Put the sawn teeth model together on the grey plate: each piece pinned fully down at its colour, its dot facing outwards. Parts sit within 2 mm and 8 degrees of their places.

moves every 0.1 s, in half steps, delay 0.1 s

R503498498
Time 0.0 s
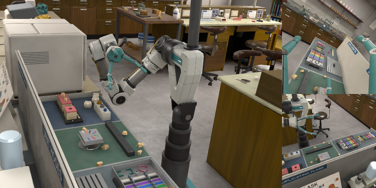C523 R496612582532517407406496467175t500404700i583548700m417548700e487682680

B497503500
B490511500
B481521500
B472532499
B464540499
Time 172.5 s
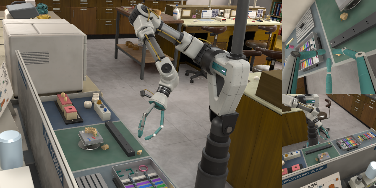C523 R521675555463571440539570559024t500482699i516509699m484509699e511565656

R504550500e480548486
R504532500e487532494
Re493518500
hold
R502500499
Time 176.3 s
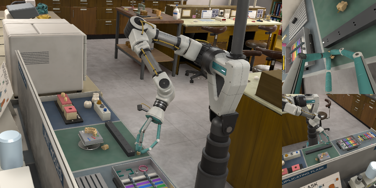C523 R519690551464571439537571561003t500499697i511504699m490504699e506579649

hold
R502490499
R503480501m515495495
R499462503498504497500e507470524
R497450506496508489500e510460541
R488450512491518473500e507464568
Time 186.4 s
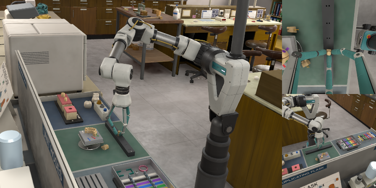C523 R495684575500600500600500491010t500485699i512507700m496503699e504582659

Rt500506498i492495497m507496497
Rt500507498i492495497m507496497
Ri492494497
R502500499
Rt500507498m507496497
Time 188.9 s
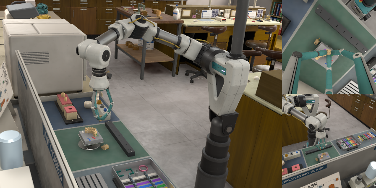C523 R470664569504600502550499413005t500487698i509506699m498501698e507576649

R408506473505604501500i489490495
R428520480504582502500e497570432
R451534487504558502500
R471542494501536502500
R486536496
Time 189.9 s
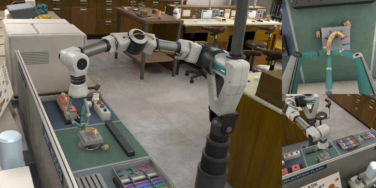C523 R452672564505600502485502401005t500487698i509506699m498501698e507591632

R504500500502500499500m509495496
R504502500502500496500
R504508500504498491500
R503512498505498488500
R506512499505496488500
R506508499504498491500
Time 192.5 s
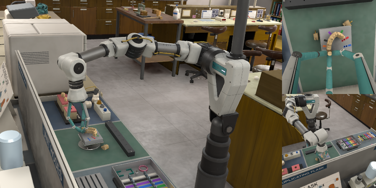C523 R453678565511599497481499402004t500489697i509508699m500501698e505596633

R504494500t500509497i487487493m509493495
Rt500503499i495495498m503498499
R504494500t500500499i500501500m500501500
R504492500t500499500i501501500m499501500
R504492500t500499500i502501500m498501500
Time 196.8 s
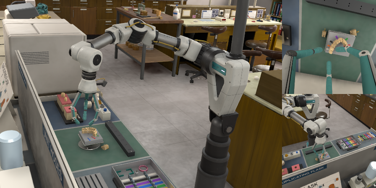C523 R456668568491600497518499402046t500471700i526514700m475515700e506580648

R528498528512390540500i499500500m501500500
R528500528517390541500t500501500m501499500
R528500528523390542500
R528500528526392545500
R526502529532394546500e516470546
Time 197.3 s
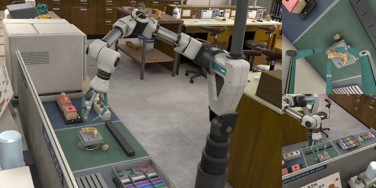C523 R459668574469595490578519441045t500472699i525514700m475514700e508572662

R526502529536396549500e517470536
R527502526541400550500e510486541
R525502527544404551500
R524508525545414548500
R519518521542426543500e501504518
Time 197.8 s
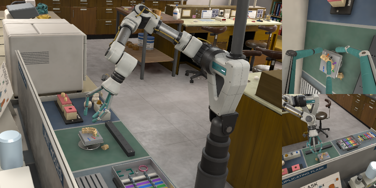C523 R462668579449584482584554512044t500472699i525514700m475514699e511567671

R518536515535444535500e490524511
R513558511527462526500
R509564507516476516500
R506558503
R504540500
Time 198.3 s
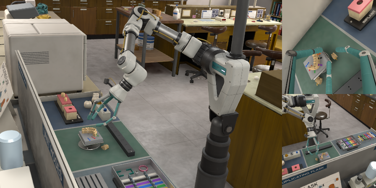C523 R464675582438575478557563553044t500472699i525514700m475514700e509571672

hold
hold
hold
R502500499501500502500
Rm498502501
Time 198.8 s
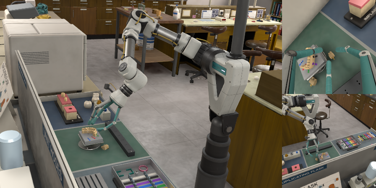C523 R465680583437575478555563556043t500472699i525514700m477513699e508574671

hold
Rm497503501
R502500499
R501504497
R499508498m497504501
R498516497m496504502
R495526496m495505502
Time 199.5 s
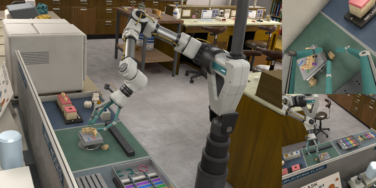C523 R465681582437574478554563556042t500472699i525514700m478512698e508574671

R491534493m493506503
R490534492m494504502
R496522493m500499500e489536504
R500514496m502497499e490534515
R497508499m503497499
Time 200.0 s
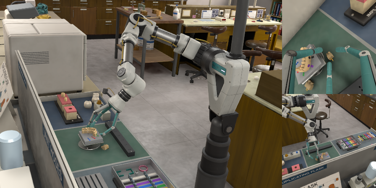C523 R463686582437574478554563556047t500472699i525514700m472517701e506579669

R494502501m502498499
R491498501
R487498501
R478498502
R470498501
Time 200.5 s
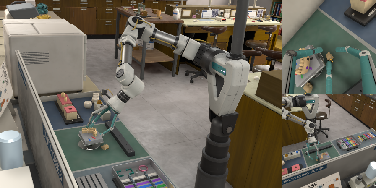C523 R462688582437574478554563556044t500472699i525514700m475514700e505582671

R466498502
R466498502
R464498503
R464498503
R464498503e498506501
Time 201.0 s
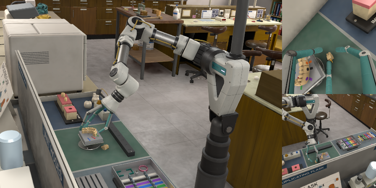C523 R455688582437574478554563556044t500472699i525514700m475514700e505583672

R466498502e499504503
R466496502e500500500
R464500503
R466500502m504495502
R483500499m502497501
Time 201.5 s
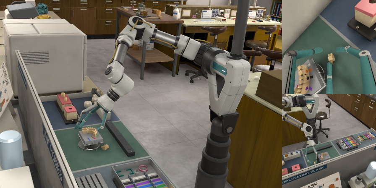C523 R448687583437574477553563556045t500472699i525514700m475516699e505583672

R498488501m501500501
R504480500m500501500
R507468500
R510458501
R511458503
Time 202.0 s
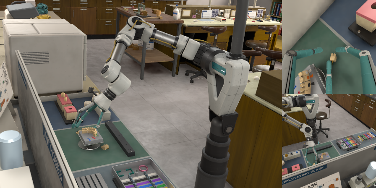C523 R446686583437574478554563556044t500472699i525514700m476514700e505583673

R510466501
R509478499
hold
hold
hold
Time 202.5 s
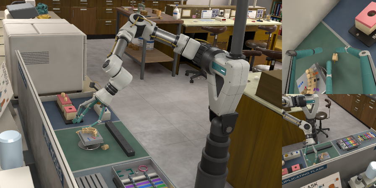C523 R448680583437574478554563556044t500472699i525514700m476514700e506579675

R502498499
hold
R502498499502500499500t500505500i496498500m505497500
R502498499506496494500
R499496498513490487500t500505500i496498500
R497494499522482478500m502499499e495518503
R495492499532474467500t500506499i492496498m508496498
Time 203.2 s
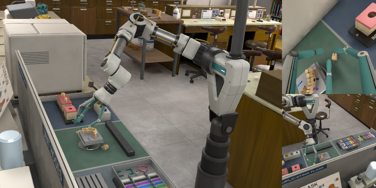C523 R447680584440578479555558560033t500477699i521512700m481511700e506579675

R492492498539464456500t500501500i498499500m502499500
R489490497541454448500t500505499i494496499m506496499
R490490494540448442500t500498501i502501501m496502501
R490496494534448440500
R494506494526452445500
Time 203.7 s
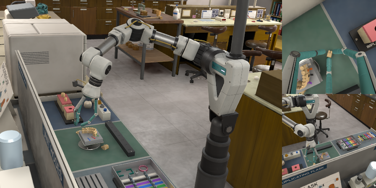C523 R447680585472596492549521585025t500481699i516509699m485509699e504585670

R497514495518460457500t500499500
R500520496512472470500
R502518499508482482500
hold
hold
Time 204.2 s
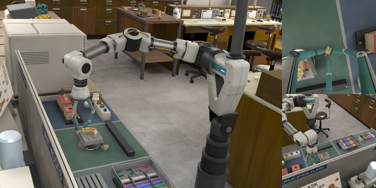C523 R448684585499600500531500595029t500479700i518510699m482511699e502595656

hold
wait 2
R502500499
R502504499
R502514499
R502522499500498500500
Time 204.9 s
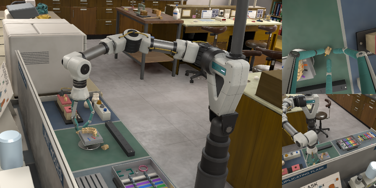C523 R448685585500600500530500595029t500479700i518510699m482511699e501596655

R502528499
R503528498
R503522498
R503516498
hold
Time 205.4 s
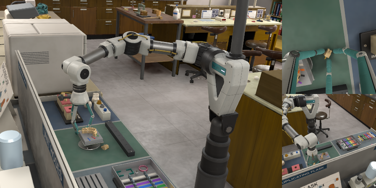C523 R448690585500600500529500596029t500479700i518510699m482511699e501599654

hold
R502500499
Rt500506500i495497500m504497500
Rt500512500i491494500m509495500
Ri490494500m510494500
R504500500t500502498i497498498m504498498
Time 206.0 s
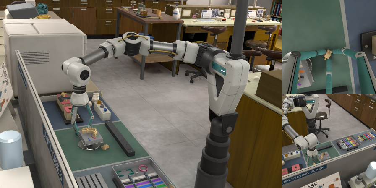C523 R447691584500600500529500596021t500484700i515509700m485509700e501600654

Rt500506496i494495496m507494496
Rt500507496i494495496m508493495
Rt500505498i499497499m503495498
Rm502495499
Rm501495499
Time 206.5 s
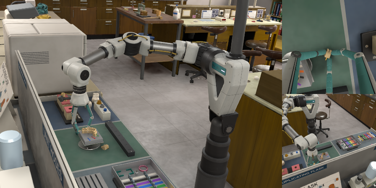C523 R448691584500600500529500596016t500484699i511507698m488508698e501600654

Ri498497499
hold
hold
R502486499
R503470498
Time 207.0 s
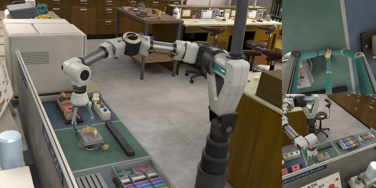C523 R448691585500600500529500596017t500484698i512507698m487507698e501600654

R510442497500506500500
R520422495500516500500t500505499i499496499
R536422490500536500500
R553438487500554500500
R577462480500578500500
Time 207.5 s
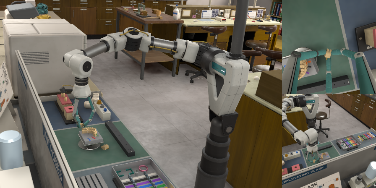C523 R451680584500600500540500592017t500484699i512507698m487507698e502594656

R592480476500596500500
R605490470500608500500e510460508
R612496469499616498500t500506498i498495499m503497499e510458506
R613496468499620498500t500507498i497494499m504496499
R616498468501620497500t500508498i496494498m505495498
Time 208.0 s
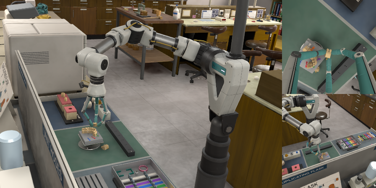C523 R469677578499600500588501547016t500484699i512507698m488507698e503585659

R613498468501620497500m504495498
R610498470501616497500
R598504472500604500500m503495498
R583512479500588500500
R563526484500564500500e506486475
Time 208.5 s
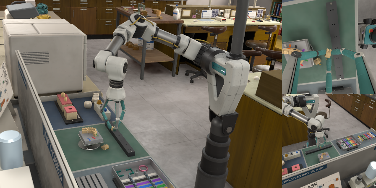C523 R490677573499600500596500471016t500484699i512506698m488506698e506577656

R544538488499544498500
R525540492499526498500t500505498i500497499m500497499
R512536497
R506524499t500506498m500497500
R504514500t500505499m500498500
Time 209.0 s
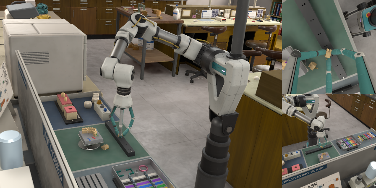C523 R497684571500600500585500448017t500484699i512507698m487506698e507576653

R503506498t500501500i500499500m500499500
R502502499t500499500i501500500m500500499
Rt500499500i501501500m499501500
Rt500498500i502501500m498501500
Rt500498500i502501500m497501500
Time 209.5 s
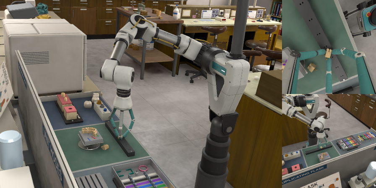C523 R497686571500600500585500447019t500483699i513508698m487507698e506577652

Ri502501500
Rt500498500i503502501m498502501
Ri503502501m498502501
Rm498502501
Rt500499500
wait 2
R503484501498494501500t500501500i498499500m502499500
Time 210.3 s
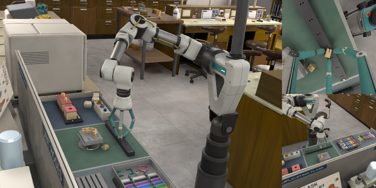C523 R497686571500600499585500447028t500479699i518510699m482510699e506577652

R504470502495486503500t500505499i493496498m507496498
R505456504488470507500t500500501i499499500m501500500
R505454509482454508500t500504499i495497499m505497499
R505466513476434514500t500499501i504502502m496502502
R505482516470420520500i503502501
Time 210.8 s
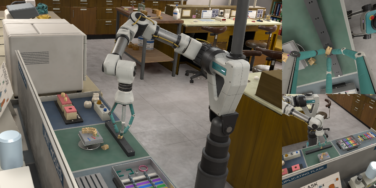C523 R497680571497600492593500463019t500482699i513507698m487508698e507575658

R507494517468410528500t500498501
R508498518468406535500e504532614
R508500518467406543500e511532612
R508500518467406547500
R507502517471408552500
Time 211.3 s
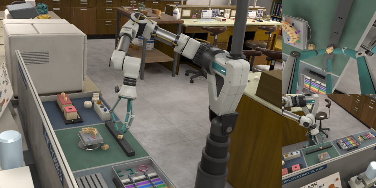C523 R497678573489594467596519522026t500481700i517510700m483509700e507579679

R507502517474410557500
R507502517475414564500e525544597
R507502517478420564500e527540589
R508502514480432561500e526534575
R507502512483444554500e524526560
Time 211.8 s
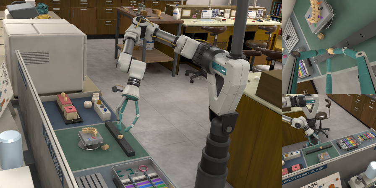C523 R497678575481579441553558562026t500481700i517510700m483509700e511587698

R507502508488460542500e518520543
R505502504492474530500e512518528
R504500500496486516500
hold
hold
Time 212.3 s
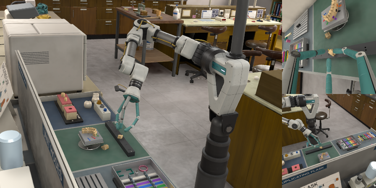C523 R497678576478569431521572566026t500481700i517510700m483509700e514591706

hold
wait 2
R502500496
R501504495
R500512488
R500520484
